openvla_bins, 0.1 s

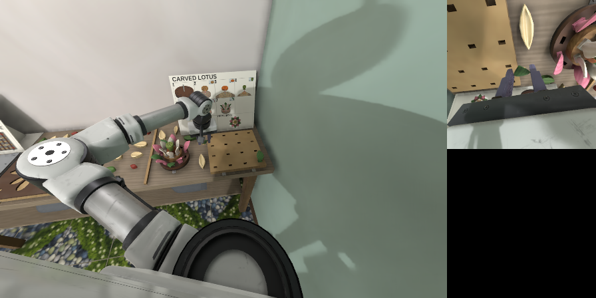R -90 -37 692, -5 51 86, -96 20 -18, 33. Base. Camera 1389, 0 -65 -76

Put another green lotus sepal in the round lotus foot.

120 133 123 129 100 98 74 128 128 128
